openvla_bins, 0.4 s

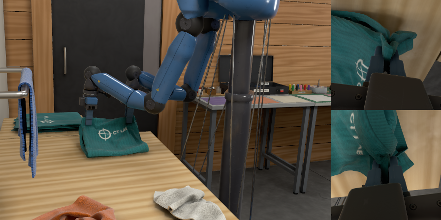R -178 46 1813, -13 97 20, -38 -24 90, 15. L -357 55 1742, -13 97 20, -38 -24 89, 12. Base. Camera 1384, 4 -97 -23

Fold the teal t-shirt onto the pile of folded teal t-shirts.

130 103 122 128 128 128 21 129 104 122 128 128 128 20 128 128 128
